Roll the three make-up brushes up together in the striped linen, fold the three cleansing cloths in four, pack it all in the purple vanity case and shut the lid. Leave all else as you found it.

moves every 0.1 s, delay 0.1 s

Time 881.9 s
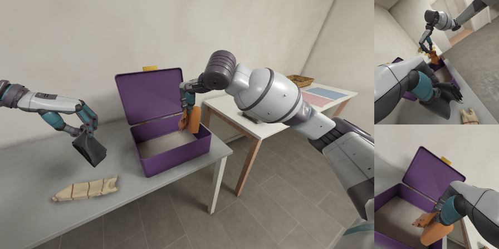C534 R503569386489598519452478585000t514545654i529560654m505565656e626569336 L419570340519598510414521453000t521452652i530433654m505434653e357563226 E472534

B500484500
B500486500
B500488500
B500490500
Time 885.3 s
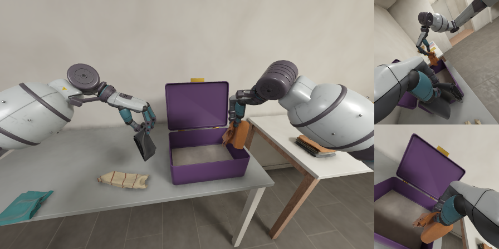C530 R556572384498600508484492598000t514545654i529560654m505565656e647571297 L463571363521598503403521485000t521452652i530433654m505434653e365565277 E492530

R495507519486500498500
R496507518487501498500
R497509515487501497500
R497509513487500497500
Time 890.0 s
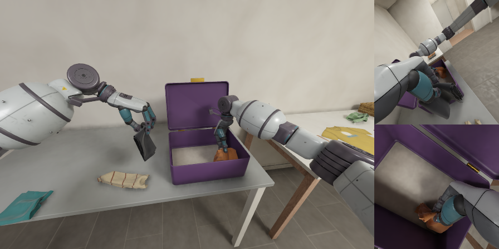C530 R553622394511570430489571569000t514545654i529560654m505565656e616572322 L463571363521598503403521485000t521452652i530433654m505434653e365565277 E492530

R498513514
R497514513499499500500
R498514511498500500500
R499515506498500499500
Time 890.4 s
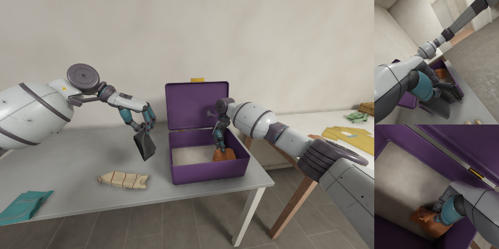C530 R552627400511568427489573567000t514545654i529560654m505565656e608573325 L463571363521598503403521485000t521452652i530433654m505434653e365565277 E492530

R500514500499500499500
R501510494499500500500
R502506490499500500500
R502503489
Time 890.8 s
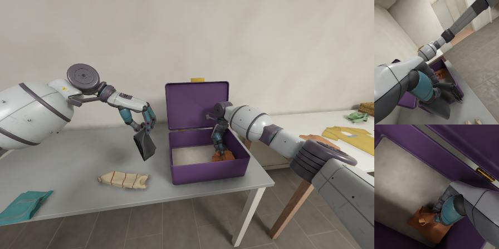C530 R552633401512566426490575565000t514545654i529560654m505565656e605575326 L463571363521598503403521485000t521452652i530433654m505434653e365565277 E492530

R501501491
hold
hold
hold
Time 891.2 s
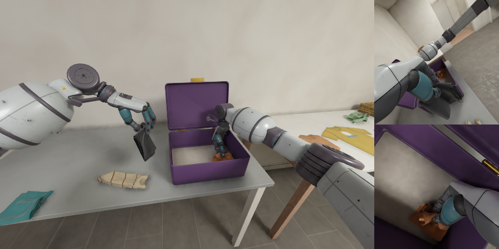C530 R553634397512566425490575565000t514545654i529560654m505565656e608576324 L463571363521598503403521485000t521452652i530433654m505434653e365565277 E492530

hold
hold
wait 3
R499500502
R499500504
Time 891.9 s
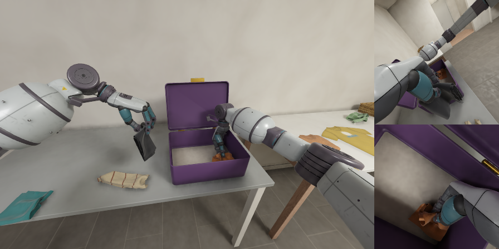C530 R553634397512565425490576565000t514545654i529560654m505565656e608576324 L463571363521598503403521485000t521452652i530433654m505434653e365565277 E492530

R498499507499500500500
R498499508e490494507
R497500509499500500500
R497501509499500500500
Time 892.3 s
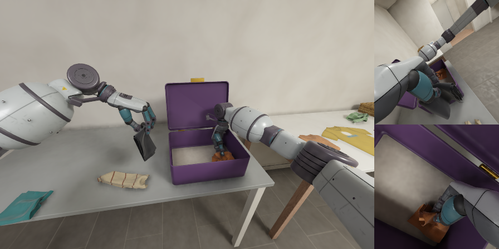C530 R552633400512565425490576564000t514545654i529560654m505565656e605575326 L463571363521598503403521485000t521452652i530433654m505434653e365565277 E492530

R497501508
R498501507499500499500
R498502506
R499502504
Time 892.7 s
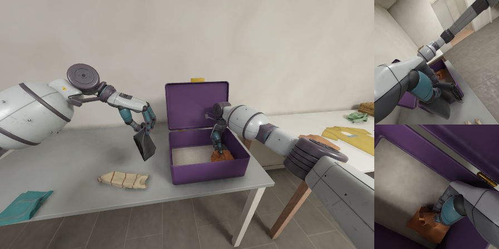C530 R551634403512563423490577563000t514545654i529560654m505565656e600574328 L463571363521598503403521485000t521452652i530433654m505434653e365565277 E492530

R499501502
hold
hold
hold
